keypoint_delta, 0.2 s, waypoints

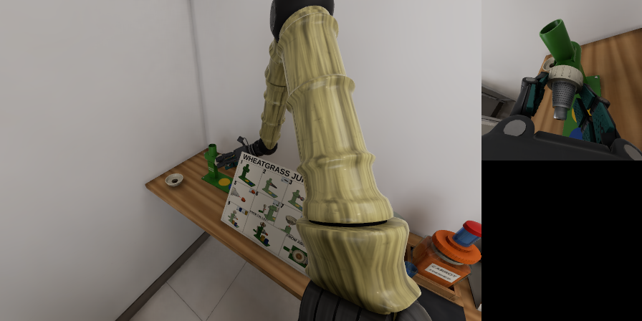R -82 504 713, -85 51 13, 46 62 63, 57. Base. Head -39 34. Camera 636, 0 56 83, 100 0 0

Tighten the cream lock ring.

R512535518493410491447442426 B500500500 E500500
